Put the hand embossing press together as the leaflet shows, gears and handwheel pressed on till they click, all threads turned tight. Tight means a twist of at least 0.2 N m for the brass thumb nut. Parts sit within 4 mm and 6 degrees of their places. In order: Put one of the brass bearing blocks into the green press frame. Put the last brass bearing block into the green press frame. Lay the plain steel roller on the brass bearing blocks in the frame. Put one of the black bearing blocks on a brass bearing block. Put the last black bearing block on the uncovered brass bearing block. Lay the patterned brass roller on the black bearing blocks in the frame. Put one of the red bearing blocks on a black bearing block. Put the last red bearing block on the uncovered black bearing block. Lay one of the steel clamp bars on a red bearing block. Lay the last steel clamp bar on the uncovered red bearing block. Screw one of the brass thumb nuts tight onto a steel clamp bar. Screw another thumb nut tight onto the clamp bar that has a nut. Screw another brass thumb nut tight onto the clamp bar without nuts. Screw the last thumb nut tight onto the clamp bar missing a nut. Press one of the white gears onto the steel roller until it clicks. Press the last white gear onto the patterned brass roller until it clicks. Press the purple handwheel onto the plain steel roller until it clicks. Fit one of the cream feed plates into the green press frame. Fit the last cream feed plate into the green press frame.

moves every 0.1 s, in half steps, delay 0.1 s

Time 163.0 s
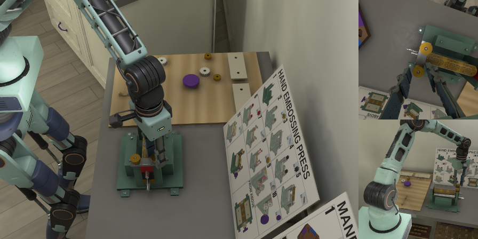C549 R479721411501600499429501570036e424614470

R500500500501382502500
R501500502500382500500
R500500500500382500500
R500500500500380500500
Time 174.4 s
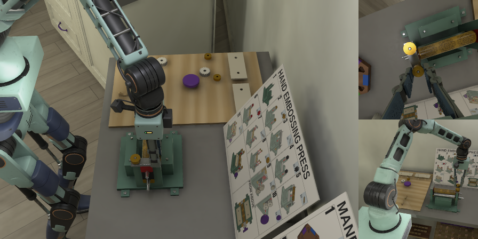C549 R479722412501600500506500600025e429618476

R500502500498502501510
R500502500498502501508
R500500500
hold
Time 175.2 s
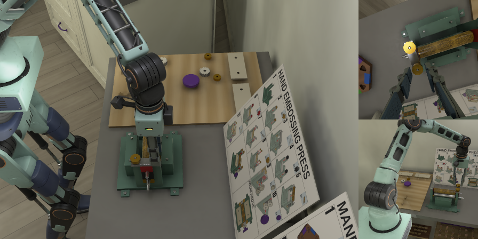C549 R480716413500600499500501600034e428616478

R536488580501436502500
R545510597501424502500
R546520598500422500500
R542526596500422500500
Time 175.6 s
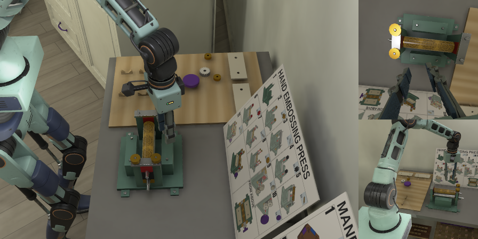C549 R489717432500600499450501586038e426613484

R543526598500422500500
R545528597501424502500
R545526597501424502500
R545526597502422499500
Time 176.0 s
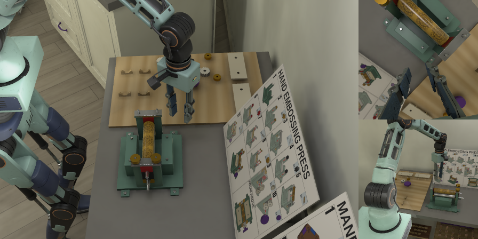C549 R499723453500600499410500544038e428615489

R543526595502422499500
R545526597500422500500
R543528595500424500500
R543526598503424500500
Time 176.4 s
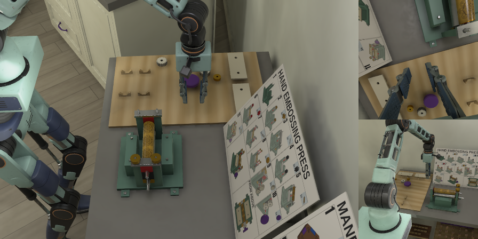C549 R509728474500600499401500486038e432619494

R545526597503424500500
R545526597502422499500
R545528597502422499500
R543528595502424499500
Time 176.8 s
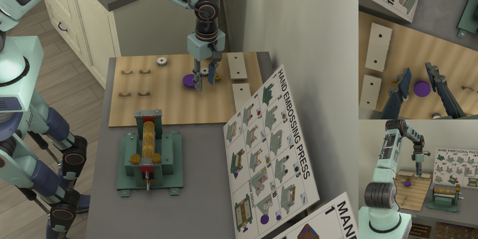C549 R518734495500600500425499433038e438628498

R542528594502426499500
R536528580502434499500
R528528566502444499500
R522530547502456499500
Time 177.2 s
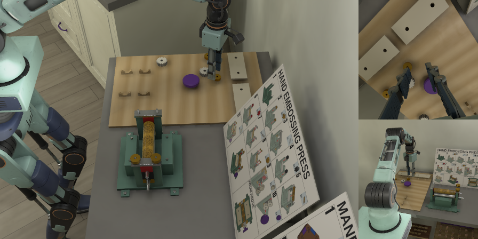C549 R526740513500600500468500405038e444641503

R514530528502468499500
R506518510502484499500
R503504503
R500500500500500500500
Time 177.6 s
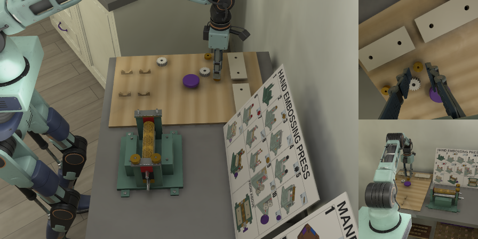C549 R528744517500600500482500402038e446646504

R500500500
hold
R500500500
R500508500500502500500
R498516501
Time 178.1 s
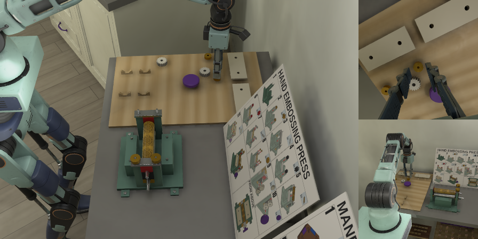C549 R528744517500600500482500402038e446646505

R498522501500502500500
R500522500
R500520500
R500516500
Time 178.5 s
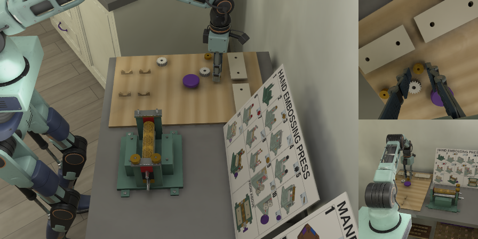C549 R528749517500600500481500402038e447649505

R500510500
R500506500
hold
hold
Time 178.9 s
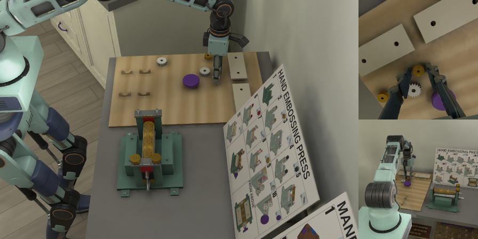C549 R528751517500600500481500402038e447649505

R500500500500500500476
hold
hold
hold
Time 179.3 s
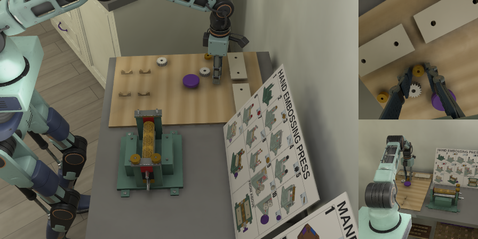C549 R528751517500600500481500402026e447649505

hold
hold
hold
hold
R499472498500494500500
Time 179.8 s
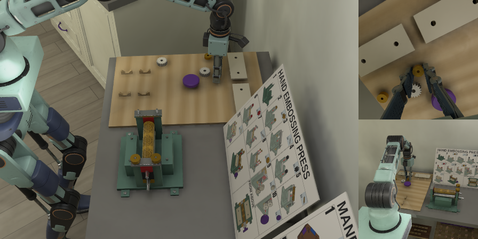C549 R528751517500600500481500402025e447649505

R493444492500484500500
R475432474500460500500
R455440454500436500500
R444450442501426502500
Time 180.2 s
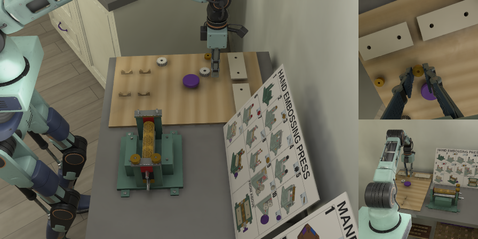C549 R523739512501600500510500400025e442635500

R439460436501422502500
R438468435500422500500
R435468435498420501500
R434466433500420503500
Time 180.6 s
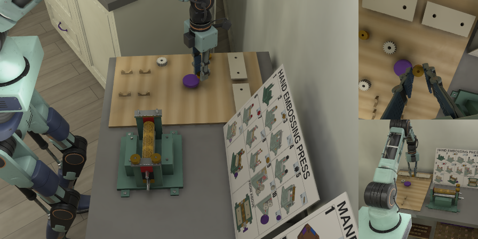C549 R509731498501600500564499423025e432619488

R436468436500422503500
R438470435501424502500
R438470435500422500500
R436468433498422501500
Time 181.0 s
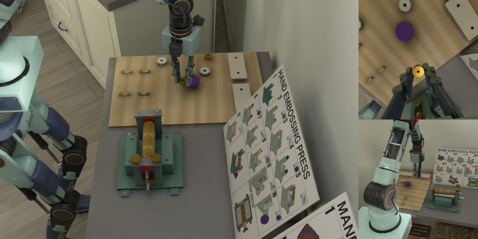C549 R495724484501600500596499472025e420608477

R436468433498420501500
R436470436500420503500
R438470435501422502500
R436472433501422502500
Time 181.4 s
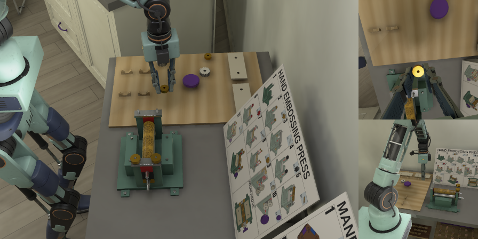C549 R481717469501600500595499530025e406601469

R435476435500422500500
R442484442498430501500
R451492450498438501500
R466508464500452503500
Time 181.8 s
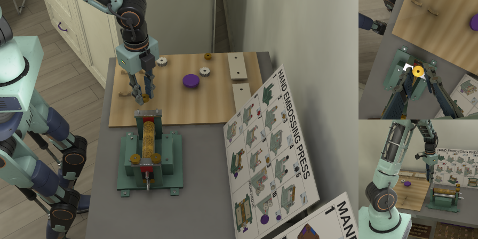C549 R468713457501600500567500574025e394596465

R479522479501466502500
R492518491500480500500
hold
hold
